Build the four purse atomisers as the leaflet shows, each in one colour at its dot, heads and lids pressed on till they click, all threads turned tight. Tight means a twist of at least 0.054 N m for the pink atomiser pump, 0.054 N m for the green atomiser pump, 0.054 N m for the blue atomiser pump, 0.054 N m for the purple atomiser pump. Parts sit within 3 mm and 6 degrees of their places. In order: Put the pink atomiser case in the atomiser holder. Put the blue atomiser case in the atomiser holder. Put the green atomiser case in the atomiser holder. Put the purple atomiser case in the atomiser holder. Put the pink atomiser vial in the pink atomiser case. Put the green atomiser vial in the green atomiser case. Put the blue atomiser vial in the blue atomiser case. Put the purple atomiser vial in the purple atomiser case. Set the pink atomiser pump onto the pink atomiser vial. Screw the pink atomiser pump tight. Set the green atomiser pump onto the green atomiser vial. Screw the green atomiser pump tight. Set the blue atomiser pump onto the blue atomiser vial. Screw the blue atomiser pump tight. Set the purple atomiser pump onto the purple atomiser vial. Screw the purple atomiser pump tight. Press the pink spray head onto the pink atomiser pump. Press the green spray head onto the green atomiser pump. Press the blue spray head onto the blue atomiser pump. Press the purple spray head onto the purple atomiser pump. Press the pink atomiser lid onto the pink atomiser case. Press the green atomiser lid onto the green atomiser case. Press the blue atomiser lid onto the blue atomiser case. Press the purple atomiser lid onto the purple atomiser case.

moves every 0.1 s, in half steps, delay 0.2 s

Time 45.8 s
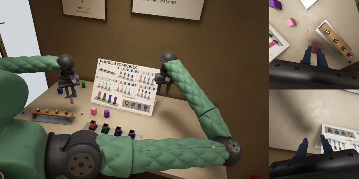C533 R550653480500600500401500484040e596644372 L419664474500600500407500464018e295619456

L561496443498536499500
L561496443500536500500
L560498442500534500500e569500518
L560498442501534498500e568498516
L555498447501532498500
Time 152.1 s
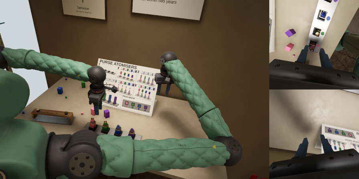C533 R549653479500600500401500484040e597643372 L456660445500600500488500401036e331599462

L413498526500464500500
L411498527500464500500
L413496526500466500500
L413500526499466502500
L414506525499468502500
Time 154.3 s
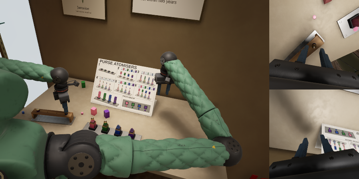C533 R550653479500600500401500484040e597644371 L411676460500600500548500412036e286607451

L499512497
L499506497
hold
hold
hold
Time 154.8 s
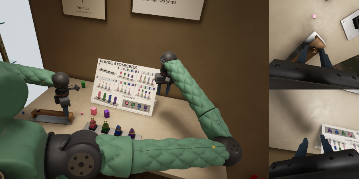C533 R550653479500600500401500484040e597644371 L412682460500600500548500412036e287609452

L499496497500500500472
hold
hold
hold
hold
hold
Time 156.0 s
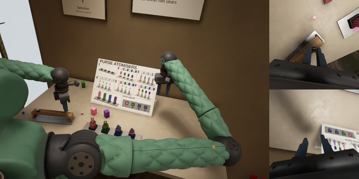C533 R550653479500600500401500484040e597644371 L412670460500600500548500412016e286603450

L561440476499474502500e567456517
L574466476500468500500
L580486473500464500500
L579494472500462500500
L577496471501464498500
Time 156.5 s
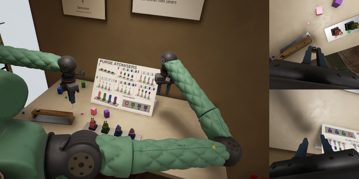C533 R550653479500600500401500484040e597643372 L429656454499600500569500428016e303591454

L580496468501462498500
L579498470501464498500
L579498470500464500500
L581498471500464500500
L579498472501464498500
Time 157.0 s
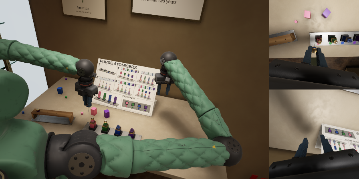C533 R550653479500600500401500484040e597643372 L451656447499600499590501456016e327585457

L579496470501464498500
L579496470501464498500
L579498472500464500500
L574502472500466500500
L567506473501470498500
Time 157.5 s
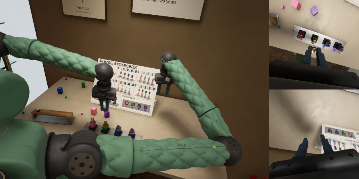C533 R550653479500600500401500484040e597643372 L474656440499600499599501490016e351580456

L555512478501474498500
L541518485501480498500
L525522490501488498500
L510518494500494500500
L502508496
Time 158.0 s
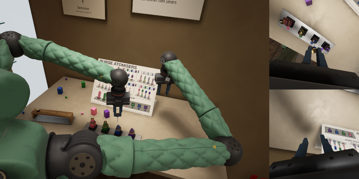C533 R550653479500600500401500484040e597643372 L488662435500600500599500512016e366580455

L499502497
hold
hold
hold
L497506496
L496516498501500498500
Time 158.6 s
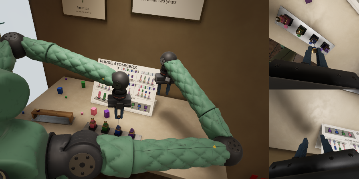C533 R550653479500600500401500484040e597643372 L489663435499600499599501512016e367580455

L496524498
L497530496
L497532496
L499532497
L499528497
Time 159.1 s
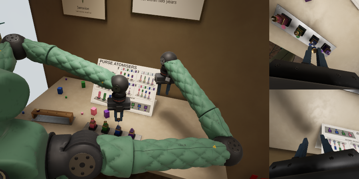C533 R550653479500600500401500484040e597643372 L488669435500600500599500512016e367584456

L499522497
L497516496
L496510498
L498504499
hold
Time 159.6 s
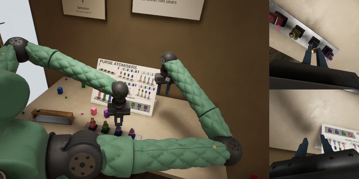C533 R550653479500600500401500484040e597643372 L488676435500600500599500512016e368587457

hold
L499500497500522500500
L499500497500548500500
L498500499500574500500
L498500499501594498500
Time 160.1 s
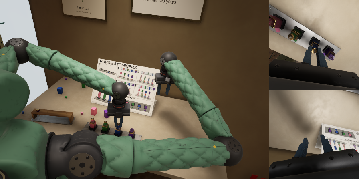C533 R550653479500600500401500484040e597643372 L488676435500600500600500495016e368589457

L497500496501606498500
L497500496500608500500
L499500497500604500500
L499500497500606500500
L499500497500606500500
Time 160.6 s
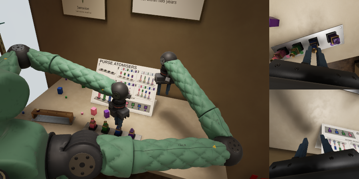C533 R550653479500600500401500484040e597643372 L488677435500600500554500416016e367598460

L499500497500604500500
L499500497500604500500
L497500496498606499500
L497500496498608499500
L499500497500608500500
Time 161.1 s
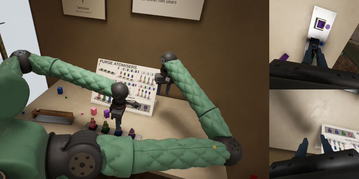C533 R550653479500600500401500484040e597643372 L488677435500600500459500409016e366605462

L499500497500608500500
L499500497500606500500e508522502
L499500497500608500500
L499500497500608500500
L499500497500608500500
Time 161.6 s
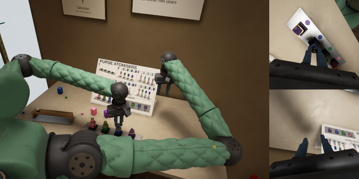C533 R550653479500600500401500484040e597643372 L488677435500600500401500486016e366610463

L499500497500606500500
L499500497500604500500
L497500496500606500500
L497500496500608500500
L499500497500600500500
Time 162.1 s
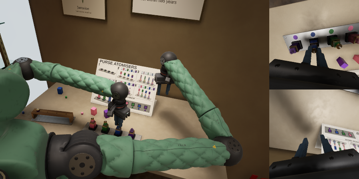C533 R550653479500600500401500484040e597643372 L488677435500600500435500576016e365615463

L499500497500562500500
L499500497500524500500
hold
hold
L499498497
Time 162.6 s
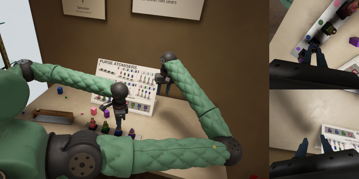C533 R550653479500600500401500484040e597643372 L488677435500600500478500598016e365617463

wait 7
L499498497500496500510
L499498497500478500509
L499500497501454498500
L496500498501428498500
L496498498500408500500
L499496497500400500500
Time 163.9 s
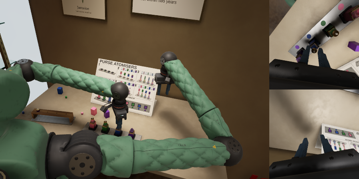C533 R550653479500600500401500484040e597643372 L488677435500600500447500585025e365616463

L499496497500396500500
L497498496500398500500
L497498496500398500500
L499496497500398500500
L498496499500396500500
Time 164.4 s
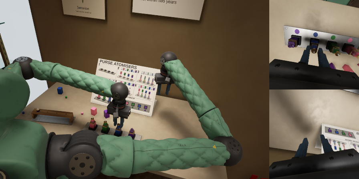C533 R550653479500600500401500484040e597643372 L488677435500600500400500505025e366612463

L498496499500400500500
L499498497500400500500
L499498497500400500500
L499498497503396499500
L496496498503398499500
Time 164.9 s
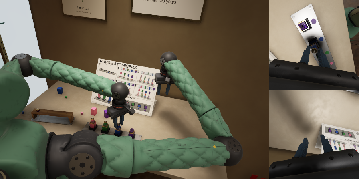C533 R550653479500600500401500484040e597643372 L488677435500600499440499420025e366607462

L497496496500400500500
L499496497498398499500
L499496497500400500500
L498498499502400501500e512476493
L499498497500396500500
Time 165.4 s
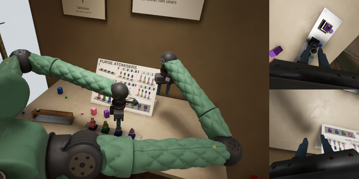C533 R550653479500600500401500484040e597643372 L488677435500600500524500403025e366601461

L497496496500396500500
L496496498500398500500
L498496499500398500500
L499496497500400500500
L499498497500400500500
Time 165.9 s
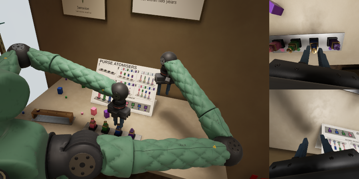C533 R550653479500600500401500484040e597643372 L488677435500600500594500466025e368592458

L499498497500398500500
L496496498502400501500
L496496498500406500500
L498496499500440500500
L499498497500480500500
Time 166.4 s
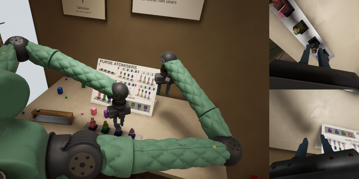C533 R550653479500600500401500484040e597643372 L488677435500600500582500558025e370582455

hold
hold
L499496497500522500484
L499496497500548500500
L496498498500574500500
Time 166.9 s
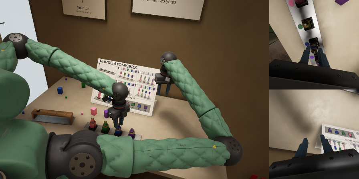C533 R550653479500600500401500484040e597643372 L488677435500600500572500570025e370582454

L497498496500594500500
L499498497501600498500
L499498497501602498500
L498498499500600500500
L499498497500602500500
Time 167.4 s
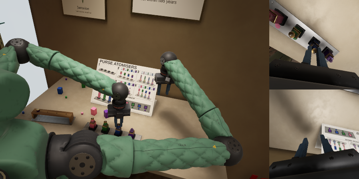C533 R550653479500600500401500484040e597643372 L488677435500600500600500497016e368591458

L499498497500602500500
L499498497501602498500
L499498497501604498500
L499498497500604500500
L499498497500604500500
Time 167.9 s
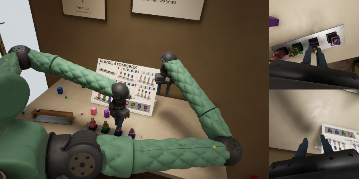C533 R550653479500600500401500484040e597643372 L488677435500600500546500411016e367600461

L499498497498602499500
L497498496498602499500
L497498496500602500500
L499498497500602500500
L499498497500604500500
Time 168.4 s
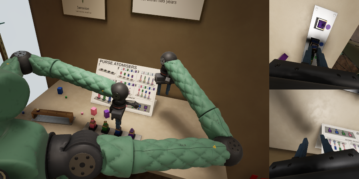C533 R550653479500600500401500484040e597643372 L488677435500600500460500408016e366607462

L499498497500602500500
L499498497500602500500
L499498497500602500500
L499498497498604499500
L499498497498604499500
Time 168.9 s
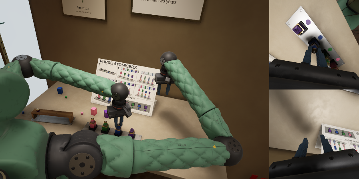C533 R550653479500600500401500484040e597643372 L488677435499600500400500491016e366612463

L499498497500604500500
L499496497501602498500
L499496497501604498500
L499498497500602500500
L499498497500596500500
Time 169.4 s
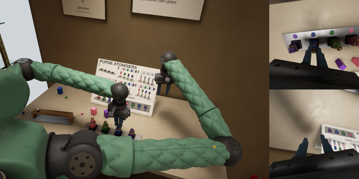C533 R550653479500600500401500484040e597643372 L488677435500600500430500571016e365616463

L499498497500556500500
L497496496500518500500
hold
hold
L499496497500478500510
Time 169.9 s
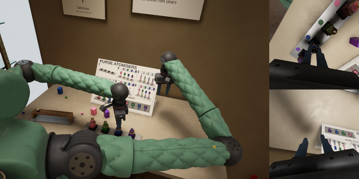C533 R550653479500600500401500484040e597643372 L488678435500600500478500598016e366618464

L499498497500452500509
L499498497500426500500
L498496499500408500500
L498496499501400498500
L497498496501398498500
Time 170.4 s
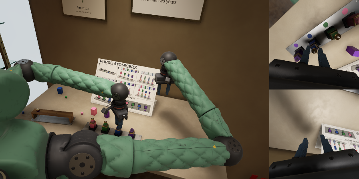C533 R550653479500600500401500484040e597643372 L488678435500600500440500580025e366616463

L497498496500398500500
L498496499500398500500
L498496499500396500500
L499498497500398500500e508488497
L499498497501398498500
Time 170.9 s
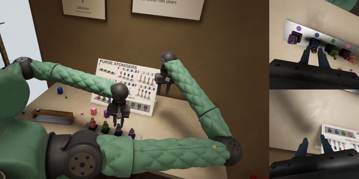C533 R550653479500600500401500484040e597643372 L488677435500600500400500495025e366612463

L499496497501398498500
L497496496500396500500
L497498496500398500500
L499498497500400500500
L498496499500398500500
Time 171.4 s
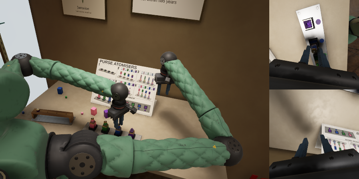C533 R550653479500600500401500484040e597643372 L488678435500600500449500414025e366607462

L498496499500398500500e510478494
L497496496500398500500
L497496496500398500500
L499496497501398498500
L498498499502398501500
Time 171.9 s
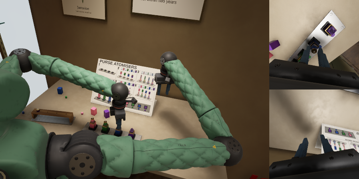C533 R550653479500600500401500484040e597643372 L488678435500600499550500414025e367599460

L498498499500398500500
L499498497500398500500
L497496496500398500500
L499496497500400500500
L498496499500396500500
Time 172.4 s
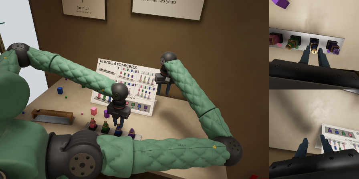C533 R550653479500600500401500484040e597643372 L488678435500600500600500493025e368591458

L496496498500396500500
L499496497500406500500
L499498497500444500500
L499498497500480500500
hold
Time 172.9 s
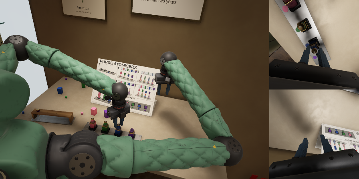C533 R550653479500600500401500484040e597643372 L488678435500600500573500568025e370582455

hold
L496496498500522500484
L497496496500548500500
L499498497500572500500
L498498499500592500500
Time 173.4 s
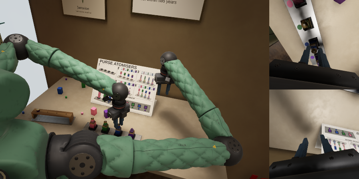C533 R550653479500600500401500484040e597643372 L488677435500600499582500557017e369584455

L498498499501600498500
L499498497501602498500
L499498497500602500500
L499498497500602500500
L499498497501604498500
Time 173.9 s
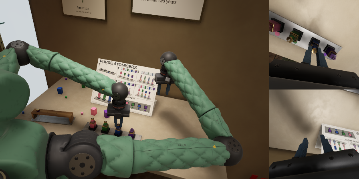C533 R550653479500600500401500484040e597643372 L488678435500600500597500478016e368594459

L499498497501600498500
L499498497500602500500
L499498497500602500500
L499498497498604499500
L499498497498600499500
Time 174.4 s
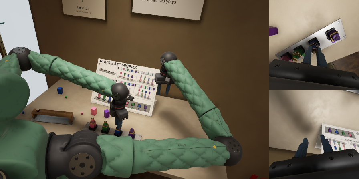C533 R550653479500600500401500484040e597643372 L488678435499600500536501407016e367602461

L499498497500602500500
L498498495501604498500
L497498496500604500500
L499498497500602500500
L499498497498600499500
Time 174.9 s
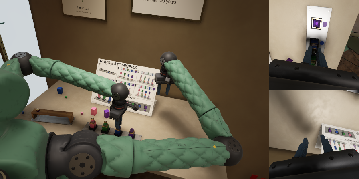C533 R550653479500600500401500484040e597643372 L488678435500600501442501418016e366608462

L499498497500602500500
L499498497500602500500
L499498497500600500500
L499498497500602500500
L499498497500602500500
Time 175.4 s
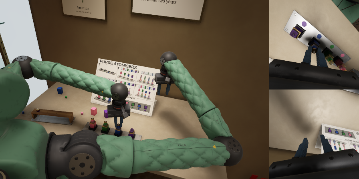C533 R550653479500600500401500484040e597643372 L488678435500600500401500511016e366613463

L499498497500602500500
L499498497500602500500
L499498497500602500500
L499498497501596498500
L499498497499560497500
